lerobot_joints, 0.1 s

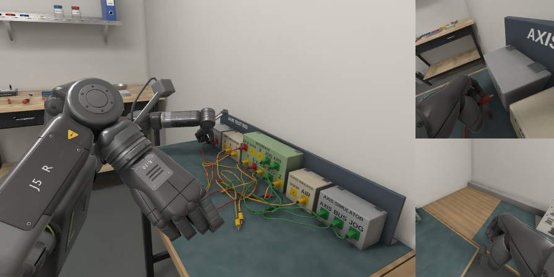R joints 162 63 -89 114 89 -111 108, 442 -312 272, 40 27 -88, 56 -83 0, 13, tips 17 27 106, 17 67 107, 6 43 74, -10 41 66, -22 39 59. L joints 125 63 -105 73 56 -99 124, 580 604 24, 31 13 -94, 39 -92 0, 3, tips 20 -33 106, 18 -58 108, 6 -45 62, -10 -43 56, -22 -42 51. Torso joints 118. Base. Camera 407 -646 531, 12 93 -35, 99 -12 2
{"right_j1.pos": 161.7, "right_j2.pos": 63.2, "right_j3.pos": -89.5, "right_j4.pos": 113.7, "right_j5.pos": 89.3, "right_j6.pos": -111.3, "right_j7.pos": 107.7, "right_grip.pos": 13, "right_thumb_x.pos": 17.2, "right_thumb_y.pos": 27.1, "right_thumb_z.pos": 106.3, "right_index_x.pos": 17.3, "right_index_y.pos": 66.7, "right_index_z.pos": 107.2, "right_middle_x.pos": 5.8, "right_middle_y.pos": 43.0, "right_middle_z.pos": 74.0, "right_ring_x.pos": -10.2, "right_ring_y.pos": 40.5, "right_ring_z.pos": 65.7, "right_little_x.pos": -21.6, "right_little_y.pos": 38.9, "right_little_z.pos": 59.4, "left_j1.pos": 125.0, "left_j2.pos": 63.2, "left_j3.pos": -104.6, "left_j4.pos": 73.3, "left_j5.pos": 56.3, "left_j6.pos": -98.9, "left_j7.pos": 123.7, "left_grip.pos": 3, "left_thumb_x.pos": 19.6, "left_thumb_y.pos": -33.5, "left_thumb_z.pos": 106.2, "left_index_x.pos": 18.3, "left_index_y.pos": -58.1, "left_index_z.pos": 107.6, "left_middle_x.pos": 6.5, "left_middle_y.pos": -45.2, "left_middle_z.pos": 62.3, "left_ring_x.pos": -9.9, "left_ring_y.pos": -43.2, "left_ring_z.pos": 55.6, "left_little_x.pos": -21.7, "left_little_y.pos": -41.5, "left_little_z.pos": 50.9, "t1.pos": 118.0, "forward.pos": 0.0, "left.pos": 0.0, "turn_left.pos": 0.0}

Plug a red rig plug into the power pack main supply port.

{"right_j1.pos": 161.7, "right_j2.pos": 63.2, "right_j3.pos": -89.5, "right_j4.pos": 113.7, "right_j5.pos": 89.3, "right_j6.pos": -111.3, "right_j7.pos": 107.6, "right_grip.pos": 13, "right_thumb_x.pos": 17.2, "right_thumb_y.pos": 27.0, "right_thumb_z.pos": 106.4, "right_index_x.pos": 16.9, "right_index_y.pos": 66.5, "right_index_z.pos": 107.1, "right_middle_x.pos": 5.7, "right_middle_y.pos": 43.1, "right_middle_z.pos": 74.2, "right_ring_x.pos": -10.3, "right_ring_y.pos": 40.6, "right_ring_z.pos": 65.6, "right_little_x.pos": -21.3, "right_little_y.pos": 38.8, "right_little_z.pos": 59.5, "left_j1.pos": 124.8, "left_j2.pos": 61.3, "left_j3.pos": -104.6, "left_j4.pos": 70.0, "left_j5.pos": 57.2, "left_j6.pos": -99.6, "left_j7.pos": 121.2, "left_grip.pos": 0, "left_thumb_x.pos": 20.2, "left_thumb_y.pos": -38.8, "left_thumb_z.pos": 104.1, "left_index_x.pos": 19.3, "left_index_y.pos": -50.9, "left_index_z.pos": 104.2, "left_middle_x.pos": 6.5, "left_middle_y.pos": -44.5, "left_middle_z.pos": 62.3, "left_ring_x.pos": -9.6, "left_ring_y.pos": -42.6, "left_ring_z.pos": 55.8, "left_little_x.pos": -21.2, "left_little_y.pos": -40.7, "left_little_z.pos": 51.0, "t1.pos": 118.0, "forward.pos": 0.0, "left.pos": 0.0, "turn_left.pos": 0.0}
